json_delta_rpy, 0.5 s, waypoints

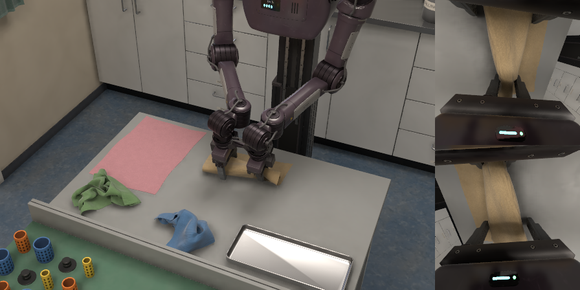R 403 -63 866, -23 1 -97, 97 0 -23, 84. L 391 53 865, -34 0 -94, -94 0 34, 31. Base. Camera 1699 501 2069, -71 -33 -62, -41 91 -1

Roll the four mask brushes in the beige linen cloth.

{"right": {"position": {"x": -4.7, "y": -0.1, "z": -1.1}, "rotation": {"roll": -0.2, "pitch": 2.4, "yaw": 0.0}, "grip": 0.69}, "left": {"position": {"x": 0.1, "y": -0.1, "z": 0.1}, "grip": 0.26}, "base": {"forward": 0.0, "left": 0.1, "turn_left": 0.0}}
